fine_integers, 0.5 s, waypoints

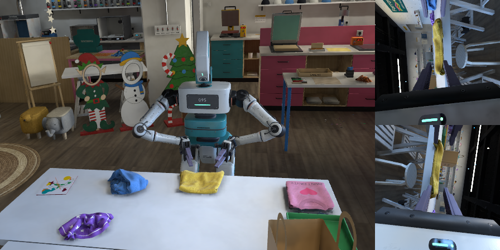R 416 -35 797, 93 36 -6, 7 0 100, 36. L 413 122 795, 96 -26 -9, -12 -10 -99, 36. Base. Camera 2219 349 1725, -91 -20 -35, -20 98 -4
41644,-3533,79654,10717,15195,14505,3587,41348,12178,79471,-12410,14281,-14329,3610,0,0,0

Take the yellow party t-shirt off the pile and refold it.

41658,-3539,79662,10720,15191,14507,3587,42579,13939,78744,-18074,11555,-15352,3310,9,4,-1
